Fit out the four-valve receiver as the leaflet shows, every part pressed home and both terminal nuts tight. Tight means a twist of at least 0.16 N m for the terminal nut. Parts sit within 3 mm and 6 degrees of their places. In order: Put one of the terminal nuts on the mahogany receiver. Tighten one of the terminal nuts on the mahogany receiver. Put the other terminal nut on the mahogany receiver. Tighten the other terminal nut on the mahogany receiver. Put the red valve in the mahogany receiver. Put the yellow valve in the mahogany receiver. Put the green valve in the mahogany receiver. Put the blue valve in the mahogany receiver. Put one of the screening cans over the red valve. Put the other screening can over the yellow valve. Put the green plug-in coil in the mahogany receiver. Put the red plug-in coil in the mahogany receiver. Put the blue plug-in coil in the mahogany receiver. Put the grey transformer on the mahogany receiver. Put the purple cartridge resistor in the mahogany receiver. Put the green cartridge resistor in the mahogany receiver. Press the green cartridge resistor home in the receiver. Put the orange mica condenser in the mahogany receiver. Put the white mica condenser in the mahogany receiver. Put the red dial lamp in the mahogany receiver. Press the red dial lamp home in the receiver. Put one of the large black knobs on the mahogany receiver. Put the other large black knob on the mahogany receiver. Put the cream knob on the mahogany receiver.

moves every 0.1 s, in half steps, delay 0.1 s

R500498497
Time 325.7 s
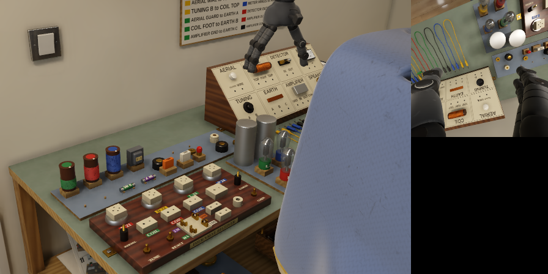C526 R555599578500600501407500464152t500408677i515590678m485590678e659486553

E491498
E467494
E434489
E401483
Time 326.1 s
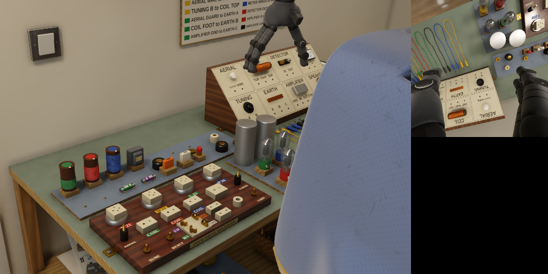C526 R555600578500600500407500464152t500408677i515590678m485590678e659486553

E377479
E367477
E372478
E392481
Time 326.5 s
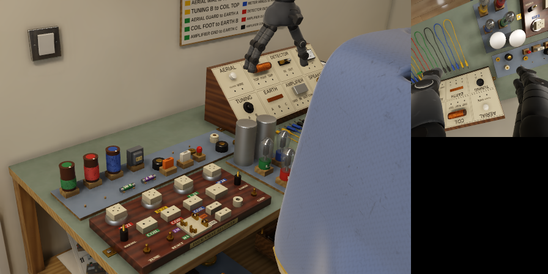C526 R555600578500600500407500464152t500408677i515590678m485590678e659486553

E425487
hold
hold
hold
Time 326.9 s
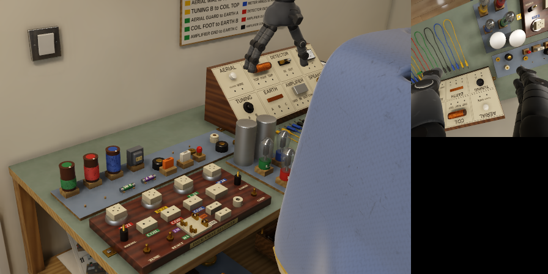C526 R555600578500600500407500464152t500408677i515590678m485590678e659486553

hold
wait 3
Rt500508500i500492500m500492500
R497498497t500512500i500488500m500488500
Rt500511500i500489500m500489500
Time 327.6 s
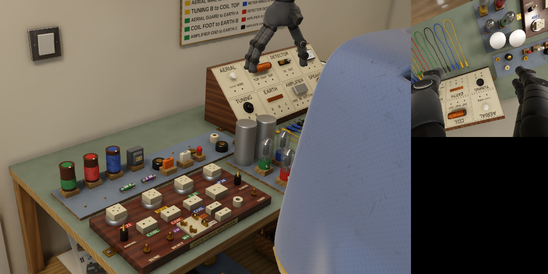C526 R555600578500600500407500464148t500413677i515585679m485585679e659486553

Rt500508499i500490499m500490499
Rt500506499i500490499m500490499
Rt500506500i500489500m500489500
Rt500507500i500488500m500488500
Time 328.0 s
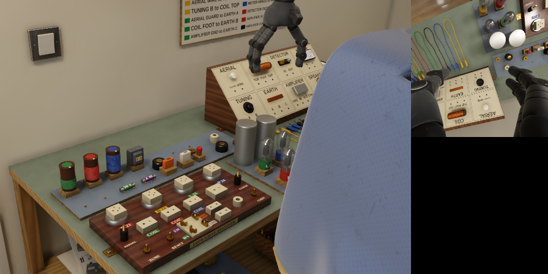C526 R555600578500600500407500464122t500425676i515570678m485570678e659486553

Rt500508500i500488500m500488500
Rt500508500i500488500m500488500
Rt500508500i500488500m500488500
Rt500508500i500488500m500488500
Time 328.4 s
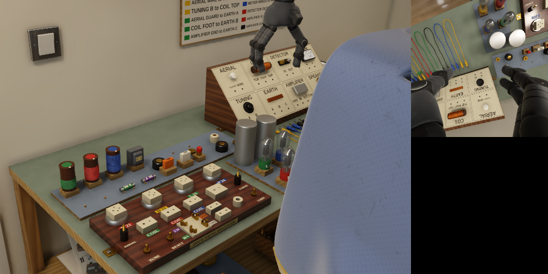C526 R555600578500600500407500464101t500433677i515557678m485557678e659486553

Rt500509500i500488500m500488500
Rt500510500i500488500m500488500
Rt500510500i500488500m500488500
Rt500510500i500488500m500488500
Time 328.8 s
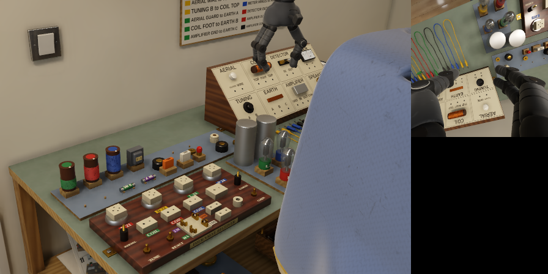C526 R555600578500600500407500464072t500446677i515541678m485541678e659486553

Rt500512500i500488500m500488500
Rt500512500i500488500m500488500
Rt500512500i500495500m500495500
Rt500512500i500495500m500495500
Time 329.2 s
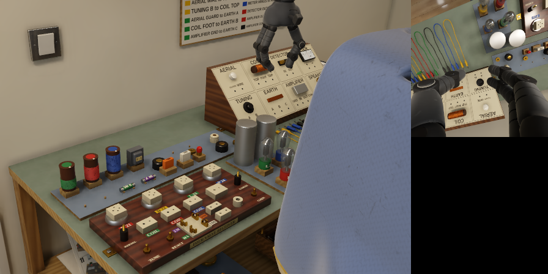C526 R555600578500600500407500464044t500460677i515526678m485526678e659486553

Rt500512500
Rt500503499i500496499m500496499
Rt500513495i500488496m500488496
Rt500502500i500499500m500499500
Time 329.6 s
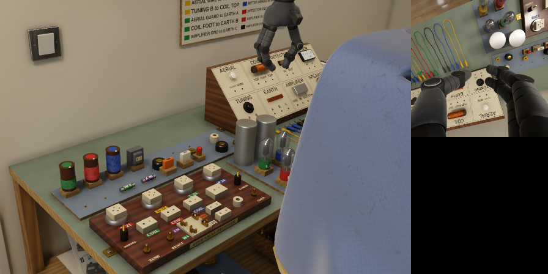C526 R555600578500600500407500464029t500471677i515523678m485523678e659486553

Rt500511497i500494498m500494498
Rt500498502i500506502m500506502
Rt500498502
hold
